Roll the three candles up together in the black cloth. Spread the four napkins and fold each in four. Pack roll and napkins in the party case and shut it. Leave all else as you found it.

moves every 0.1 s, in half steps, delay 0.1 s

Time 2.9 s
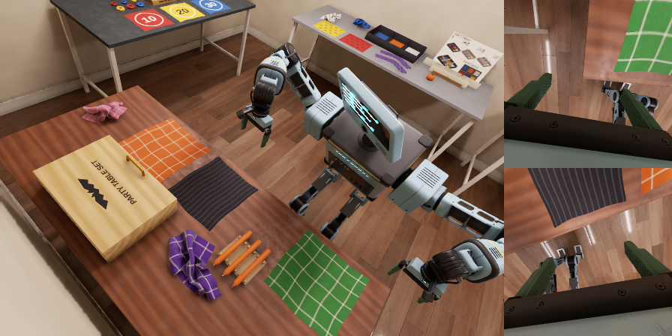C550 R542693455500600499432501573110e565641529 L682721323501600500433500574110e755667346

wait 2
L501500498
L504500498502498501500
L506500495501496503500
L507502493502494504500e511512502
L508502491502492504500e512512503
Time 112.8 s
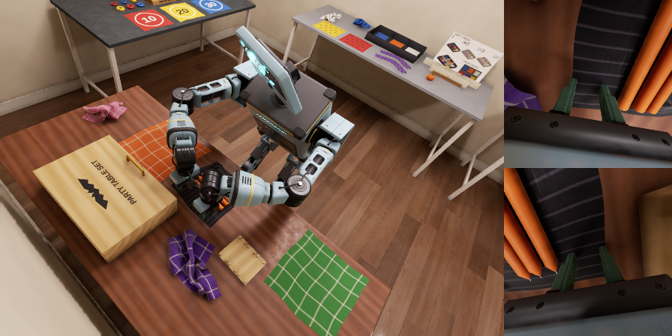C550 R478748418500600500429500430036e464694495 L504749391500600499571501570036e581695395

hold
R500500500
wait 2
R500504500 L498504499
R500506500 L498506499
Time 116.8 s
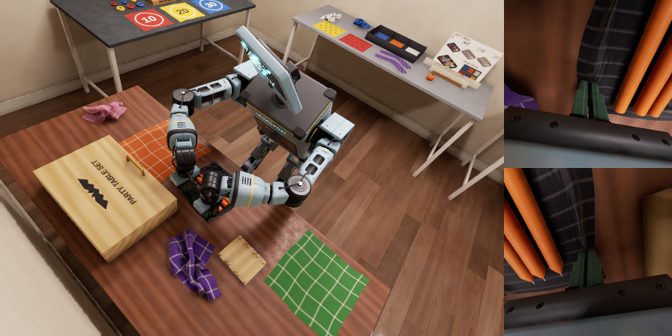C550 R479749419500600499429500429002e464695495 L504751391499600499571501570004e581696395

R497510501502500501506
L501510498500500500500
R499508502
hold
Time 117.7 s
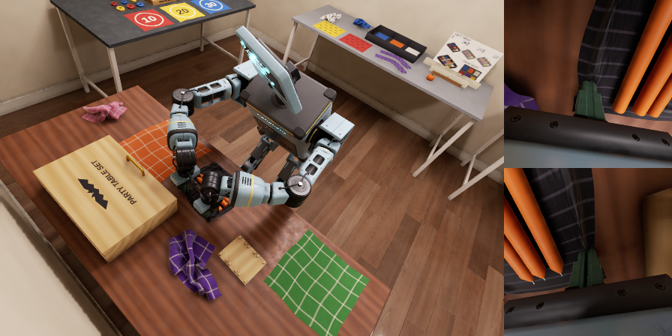C550 R479749419500600499429499429002e464695495 L504751392499600499571501570000e581696395

L504510501
hold
R502508504 L503510502
hold
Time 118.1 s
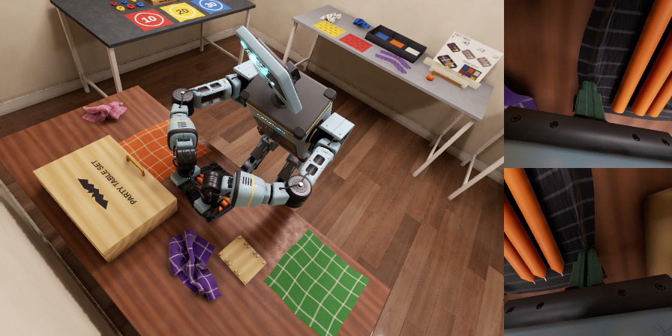C550 R479749419500600499429499429002e464695495 L504751392499600499571501570000e582696395

L503508502
R501508503 L503510502
R502510504 L504510501
R502508504 L503508502
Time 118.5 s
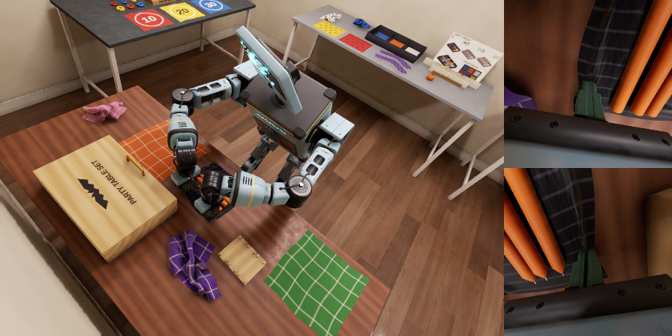C550 R479749419499600499429499429002e464695495 L505751392499600499571501570000e582696394

R502508504 L503510502
hold
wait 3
R501508503501500498490
hold
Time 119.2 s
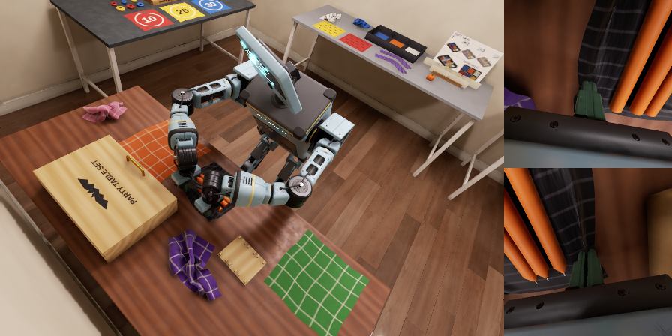C550 R480749420500600499429499429002e463695496 L505751392499600499571501570000e582696394

hold
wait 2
L502498501
L504494501
L502490501501500498500
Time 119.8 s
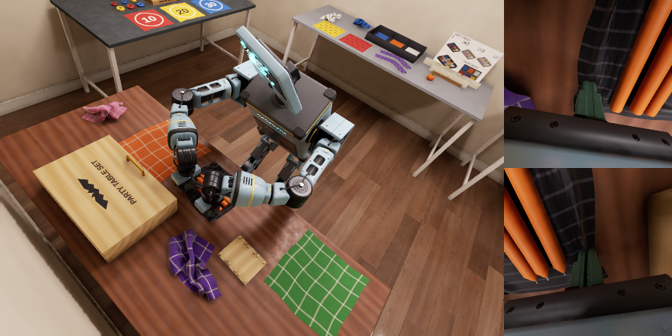C550 R480749420500600499429500429002e463695496 L505750392500600500571501570000e583696394

L500488500
L500492500501500498500
L500498500
hold
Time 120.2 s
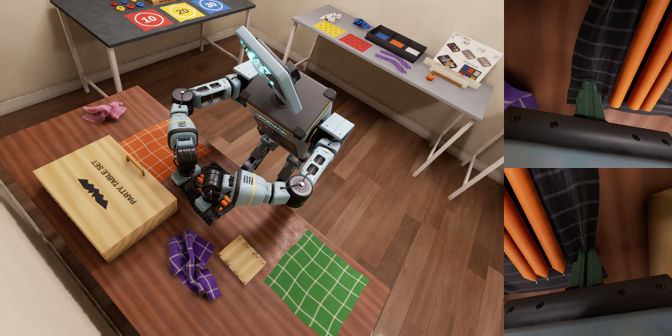C550 R480749420500600499429500429002e463695496 L505748392501600500571499570000e582695394

R500500500500500500500
hold
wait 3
L500498500500500500540
L500494500500500500540
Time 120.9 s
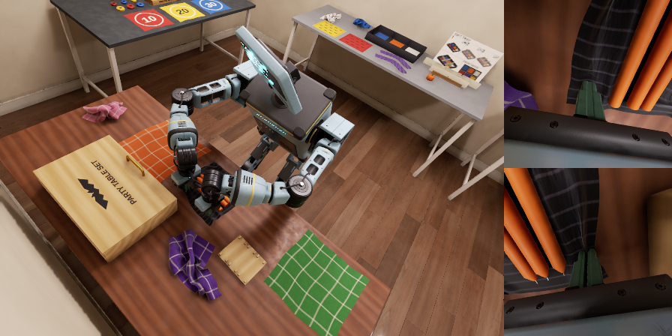C550 R480749420500600499429500429002e463695496 L505748393501600500571499570000e582695394

L500494500500500500540
L500494500499500502528
L500494500
L498494499
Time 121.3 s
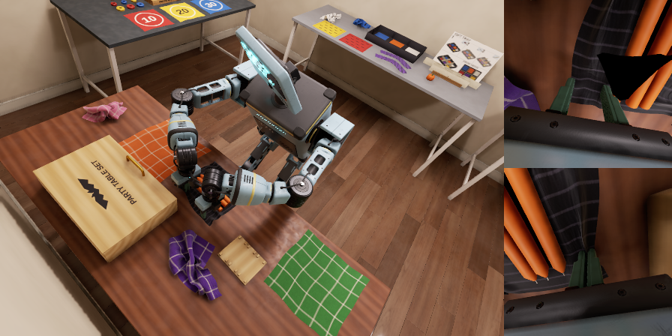C550 R480749420500600499429500429002e463695496 L505747393500600500571500570042e582695394

L498496499
hold
hold
hold
L500508500
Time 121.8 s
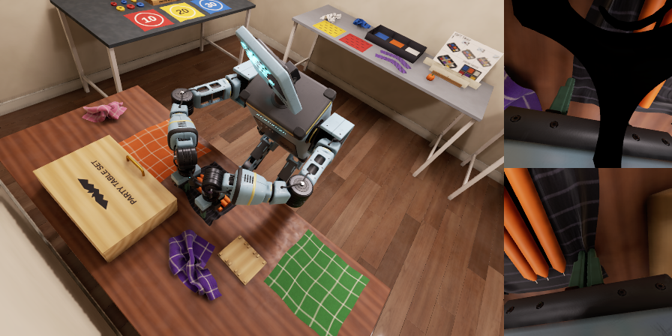C550 R480749420500600499429500429002e463695496 L505746392500600500571500570042e582694394

L500514500
L498518499
L497516501
L499512502
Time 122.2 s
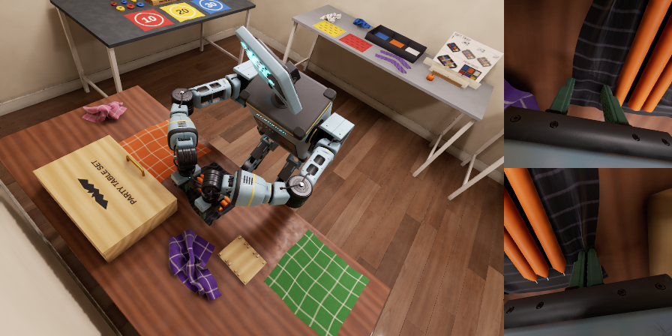C550 R480749420500600499429500429002e463695496 L505750392500600500571500570042e582696395

L500504500
hold
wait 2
L500502500
L500506500
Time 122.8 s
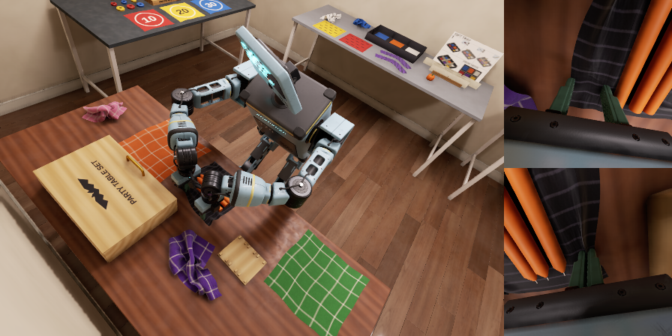C550 R480749420500600499429500429002e463695496 L505750392500600500571500570042e582696395

L500508500
L500506500
L500506500
hold
hold
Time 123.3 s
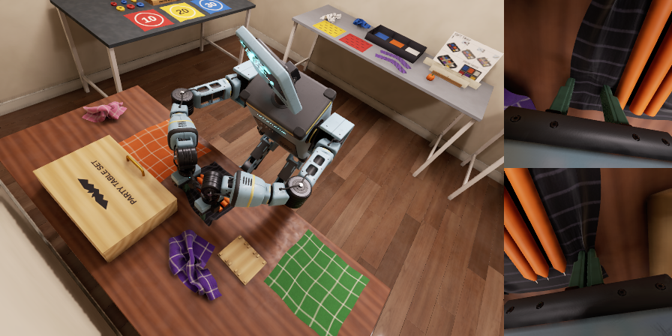C550 R480749420500600499429499429002e463695496 L505751392500600500571500570042e582697395

L500506500500500500497
hold
L500506500500500500497
hold
L500506500500500500497
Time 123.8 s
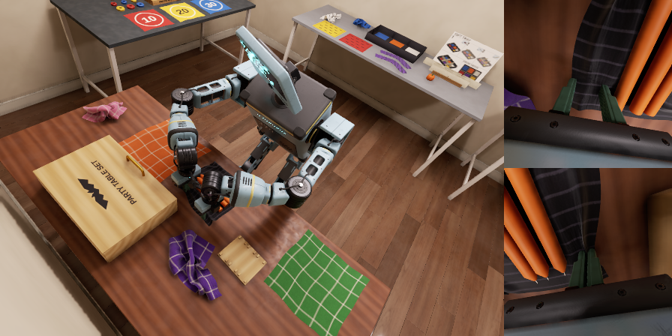C550 R480749420500600499429500429002e463695496 L505751392500600500571500570037e582697395

hold
L500506500500500500497
hold
L501506498500500500497
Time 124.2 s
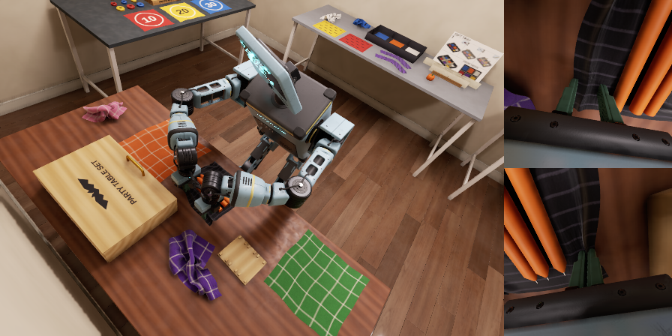C550 R480749420500600499429499429002e463695496 L505751393500600500571500570032e582697395

hold
L500506500500500500497
hold
L500506500500500500497
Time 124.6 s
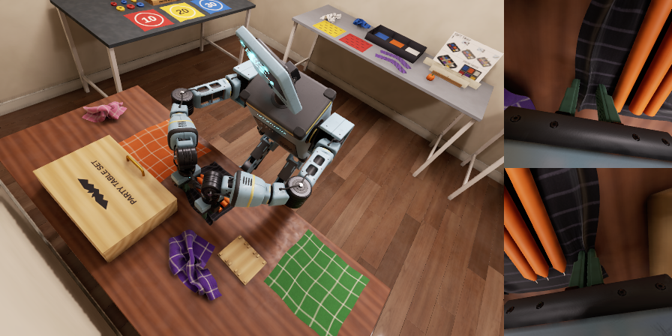C550 R480749420500600499429499429002e463695496 L505751393500600500571500570027e582697395

hold
L501506498500500500497
hold
L500506500500500500497
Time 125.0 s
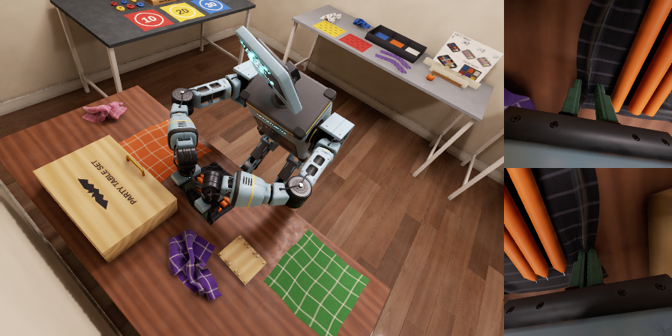C550 R480749420500600499429499429002e463695496 L505751393500600500571500570022e582697394

hold
L500506500500500500497
hold
L501506498500500500497
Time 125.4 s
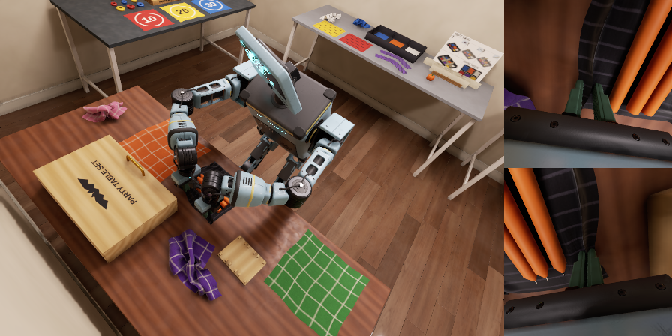C550 R480749420500600499429499429002e463695496 L505751393500600500571500570017e582697394

hold
L500506500500500500497
hold
L500506500500500500497
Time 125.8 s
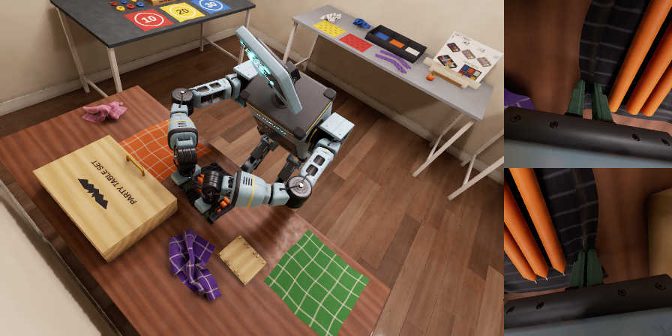C550 R480749420500600499429499429002e463695496 L505751393500600500571500570012e582697394

hold
L501506498501500498497
hold
L500506500500500500497
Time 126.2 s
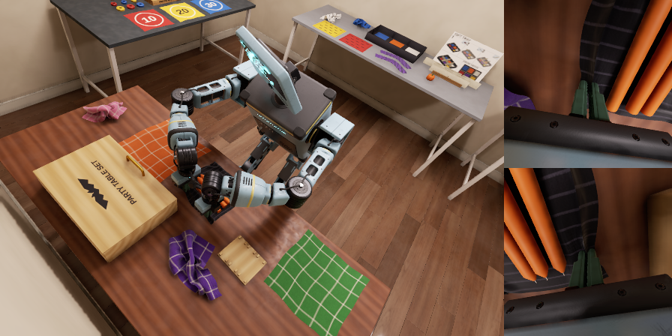C550 R480749420500600499429500429002e463695496 L505751392500600500571500570005e582697395

hold
hold
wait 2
L502506501500500500506
hold
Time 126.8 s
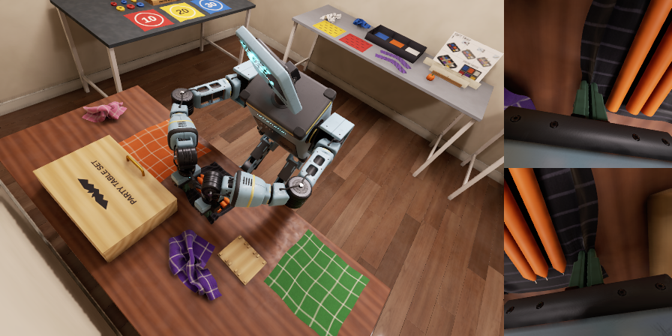C550 R480749420500600499429500429002e463695496 L505751392500600500571500571002e582697394

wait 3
L502506501
L503506502
hold
hold
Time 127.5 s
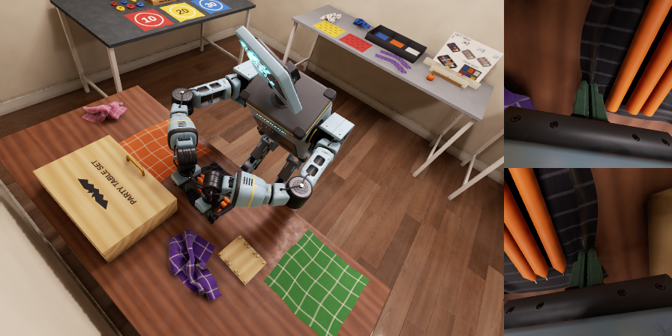C550 R480749420500600499429500429002e463695496 L505751393499600500571501571002e583697394

L502506501
hold
hold
L503506502
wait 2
L502508501501500498500
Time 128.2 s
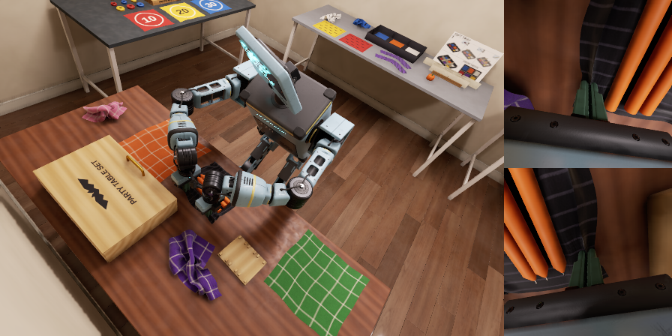C550 R480749420500600499429500429002e463695496 L505751393499600500571501570002e583697394

hold
L502506501
L503506502
hold
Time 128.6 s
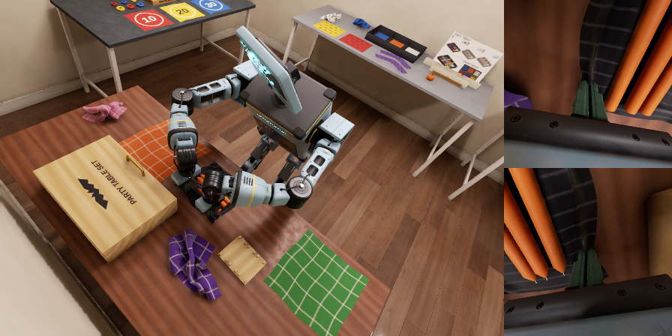C550 R480749420500600499429500429002e463695496 L505751393500600500571500570002e583697394

hold
hold
L500506500500500500490
hold
hold
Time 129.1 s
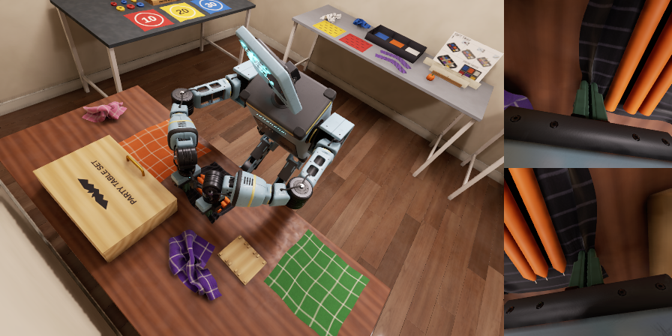C550 R480749420500600499429500429002e463695496 L506751393500600500571500570002e583697394

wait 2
R502496501498500503500 L503502502499500502500
R503492502494500505500 L505496503495500504500
R504484505490500508500 L505486506490500508500
R504480508489500509500 L505478506488500511500
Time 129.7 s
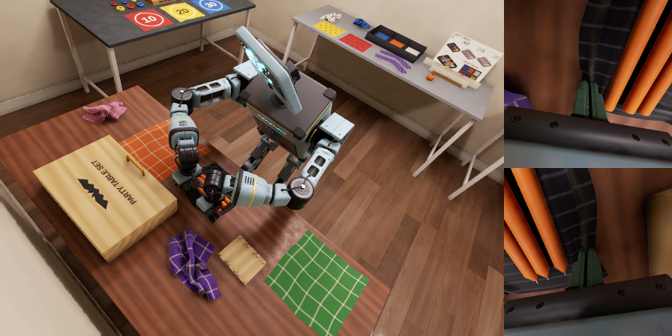C550 R480748420497600496429495429002e462694498 L506750394498600497571504570002e585697392

R508480510488500511500 L506476509487500513500
R510482510487500513500 L508480510487500513500
R512482511484500513500 L511482512484500513500
R510484514484500513500 L513484513484500513500
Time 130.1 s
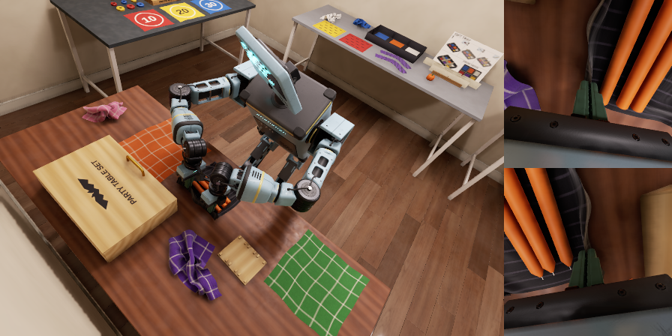C550 R482743422488598486430482431002e459691502 L508745396488598486570518569002e591694389

R512486515484500513500 L513486513483500515500
R513486513483500515500 L513486513483500515500
R513488513483500515500 L513488513483500515500
R512490515483500515500e493490514 L512490515483500515500
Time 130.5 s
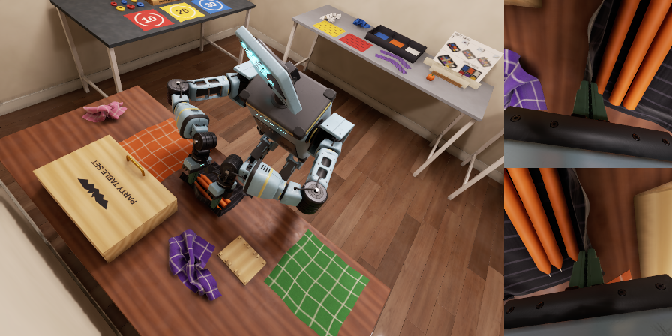C550 R484740425478594473433465434002e456690507 L510742399477594474567535566002e596693387

R513492516483500515500e493488514 L513492516483500515500e516490494
R513492516483500515500 L515492517483500515500
R514492515483500515500 L513492516483500515500
R514494515483500515500 L515496517484500513500
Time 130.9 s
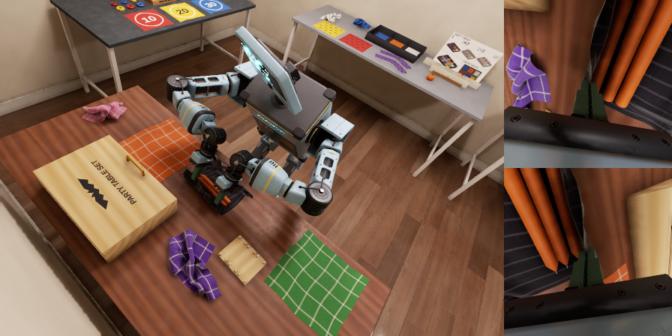C550 R487738428469587462437451439002e455689509 L513740402468587463563549561002e599692386

R515494517483500515500 L515496517483500515500
R515496517484500516500 L516496516483500515500
R513498516484500516500 L516498516484500513500
R515500517484500513500 L513500516484500513500
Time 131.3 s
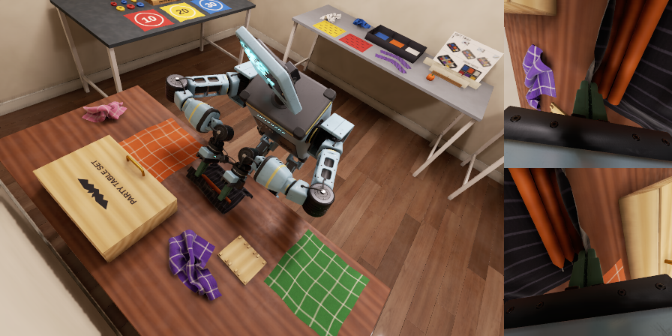C550 R490737432458576451444435448002e455689510 L517739406458576451556564552002e601693385

R515500517484500513500 L513502516483500515500
R513500516485500514500 L515500517484500513500
R513500513487500513500 L512500515486500510500
R509500508490500508500 L508500510490498508500
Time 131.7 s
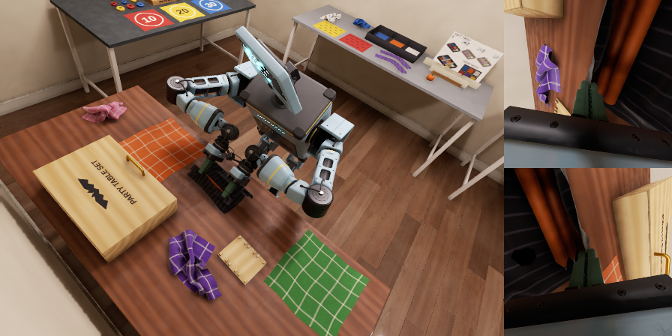C550 R493737435452566443451425455002e455691509 L519739409451566443549575545002e600694386

R504502505
R502500501499500502500 L502500501499500502500
R500500500 L500500500
hold
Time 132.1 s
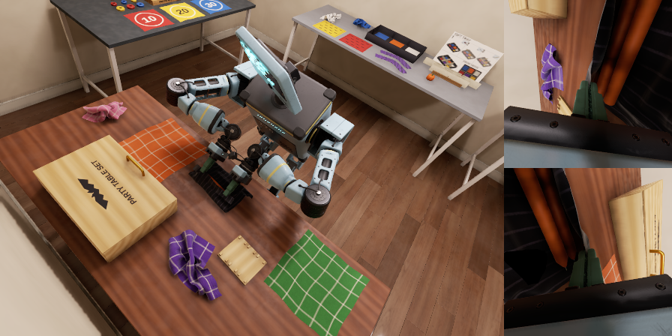C550 R494737437449562440453422459002e456692508 L520739411449562440546578542002e599695386

hold
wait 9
R504500505499500502500 L504500505497500501500
R506502509498498503500 L509500508496500502500
R509504511496498502500 L509500511496500502500e493494503
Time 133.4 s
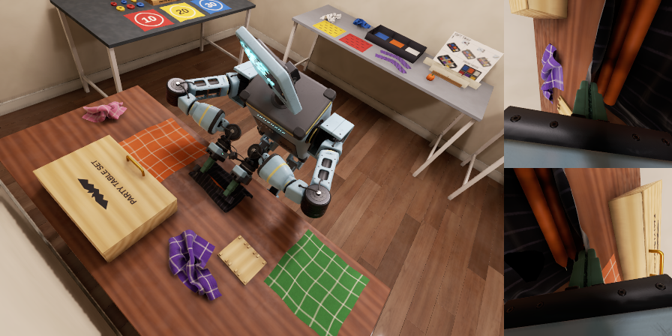C550 R494737437449561440454421459002e456692508 L521739411449561439546579541002e599696386

R508502510496500502500 L508500510496500502500
R505500506 L504500505
hold
hold
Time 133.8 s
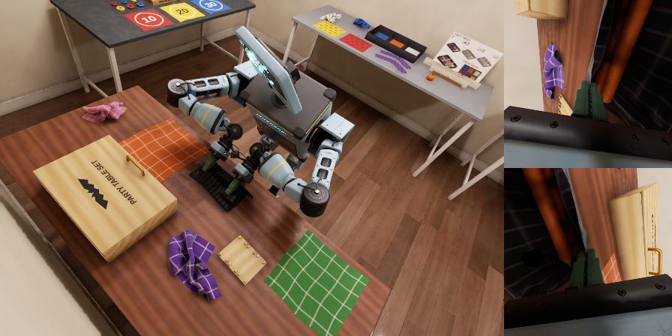C550 R496737439448559438455420461002e456693508 L522739413448559438545580539002e598695387

hold
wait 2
R500500500500500500522 L500500500500500500522
hold
hold
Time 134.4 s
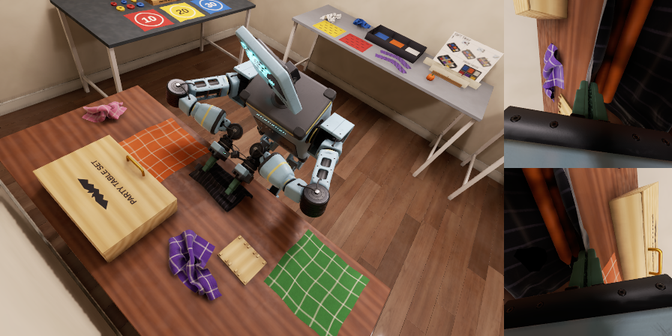C550 R496737439448559438455420461011e456693508 L522739413448559438545580539017e598695386

hold
hold
hold
hold
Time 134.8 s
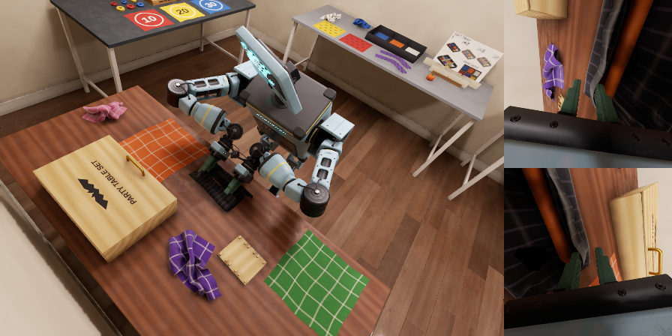C550 R496737439448559438455420461024e456693508 L522739413448559438545580539024e598695386

hold
hold
R503498502 L504496505
R507494507503500499500e503488495 L508492510501500498500
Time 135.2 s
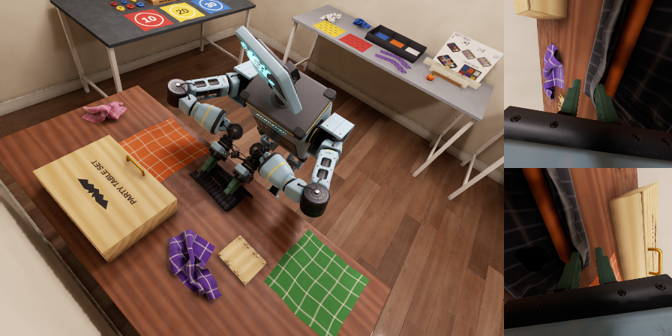C550 R496737439448559438455420461024e456693508 L522739413448559438545580539024e598695387

R513488513504500498500 L512488515504500498500
R515484517505500496500 L515484517505500496500
R516482518506502495500 L516484518506500495500
R515484517508502496500 L515484517506500495500
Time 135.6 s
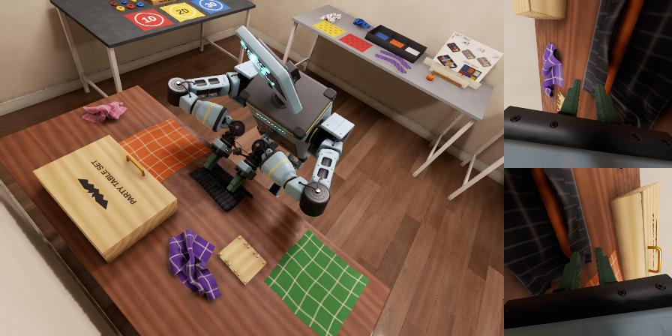C550 R499735442449562440454422458024e456691507 L525736416449562440547578541024e598694387

R512484511511500491500 L511484512511500491500
R507486504516500487500 L507484507516500487500
R502488501521500483500 L503486499521500483500
R499488497523502480500 L499488497523500480500
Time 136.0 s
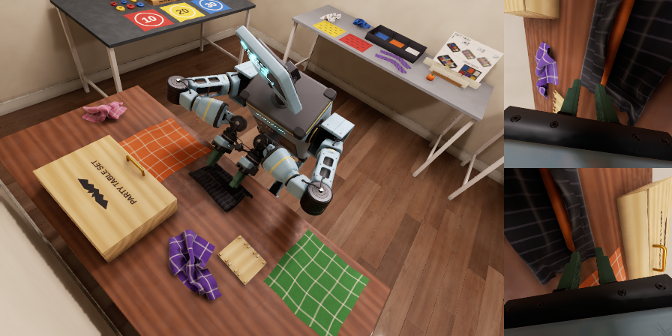C550 R501731444454571447448430451024e456688507 L527733419455571447553570548024e598691386

R499488497523502480500 L499488497523500480500
R501488498522500481500 L501488498522500481500
R501490498518500484500 L501490498518500484500
R501492498512500489500 L500492500512500489500
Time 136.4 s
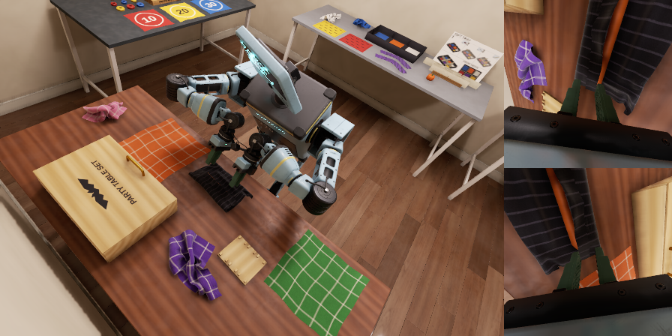C550 R501729444466585461439448441024e456686509 L527730418466585460562552559024e601689386

R500496500506500495500 L500496500506500495500
hold
hold
L500500500
R498502499501500498476 L500500500503500499476
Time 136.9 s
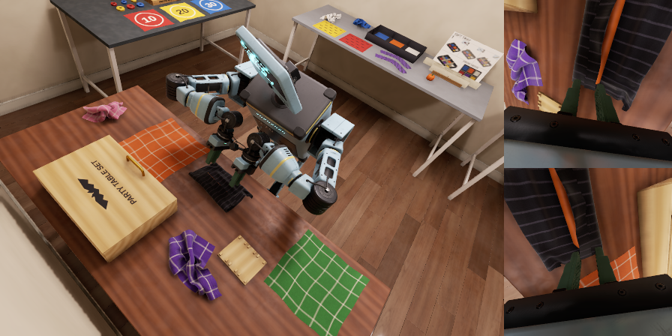C550 R501728444469588464437453439024e456686509 L527729418470588464564547561024e601689386

R496504495503500495500 L498504496505500496500
R495508489508500491500 L493508488509500494500
R491514482513500487500e503500495 L488512482515500488500
R487518477518500484500e502506494 L486516478518500484500
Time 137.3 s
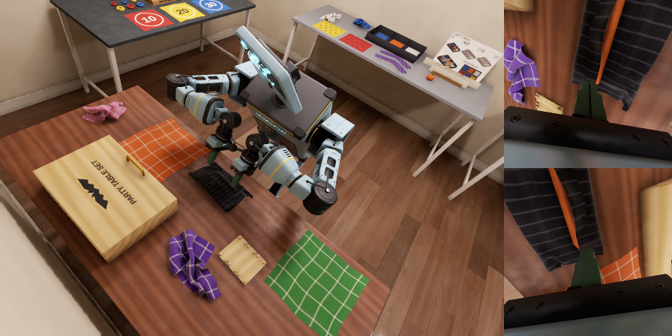C550 R500729443472590467435457437000e456686509 L527730417472590467565543563000e601690386

R485518475522500481500e506510487 L482520476522500481500
R484518477522500481500 L482520476522500481500
R485516475520500482500 L484516474522500481500
R487520477521500480500 L484520477522500481500
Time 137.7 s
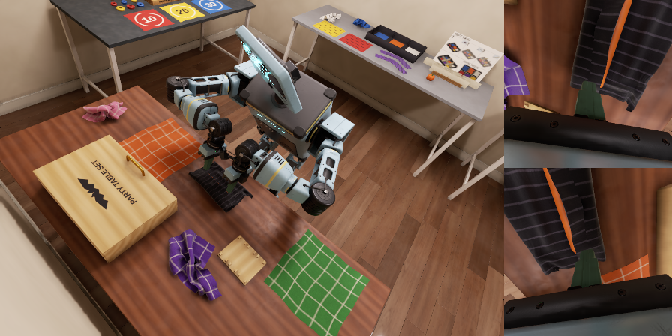C550 R497732437484597482431476432000e457688507 L523734412484597482569524568000e600691386

R487518477520500482500 L484518477521500483500
R487518479517500485500 L487518479517500485500
R490520486512500489500 L490520486511500491500
R493522493506500495500 L494522491505500496500
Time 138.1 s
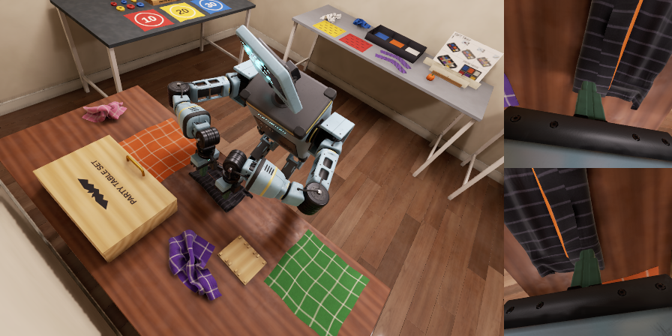C550 R494737432499600498429498429000e460692501 L520739406499600499571502570000e594695388

R498524496 L496522495501500498500
R499524497 L498522496
R498518499 L498518499
R498512499 L498514499
